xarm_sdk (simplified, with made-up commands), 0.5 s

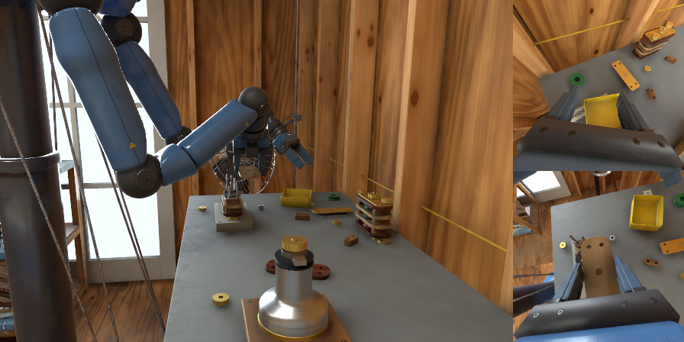R 433 76 1027, 1 57 -82, 100 -2 0, 57. L 652 281 997, 58 -43 -69, -61 -79 -2, 70. Base. Camera 312 -972 1227, 13 97 -20, 99 -14 0
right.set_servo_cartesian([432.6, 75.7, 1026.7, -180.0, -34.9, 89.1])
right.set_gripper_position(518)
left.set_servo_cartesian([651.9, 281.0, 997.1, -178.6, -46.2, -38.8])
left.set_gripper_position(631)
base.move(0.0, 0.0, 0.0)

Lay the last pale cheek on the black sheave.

right.set_servo_cartesian([420.6, 88.1, 1026.5, -180.0, -35.0, 89.2])
right.set_gripper_position(423)
left.set_servo_cartesian([652.1, 280.8, 997.0, -178.6, -46.2, -38.8])
base.move(-0.1, 0.0, 0.0)
